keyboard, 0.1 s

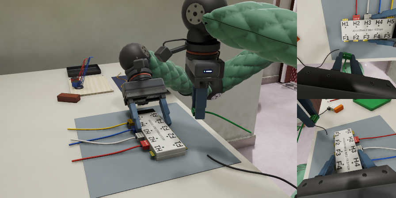R 6 334 627, 24 64 -73, -95 0 -32, 69. L 105 263 552, -1 100 -1, -5 1 100, 23. Camera 362, -1 39 92, 100 2 0

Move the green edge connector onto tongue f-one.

R> x10 L> a1 f16 s1 q4 x23
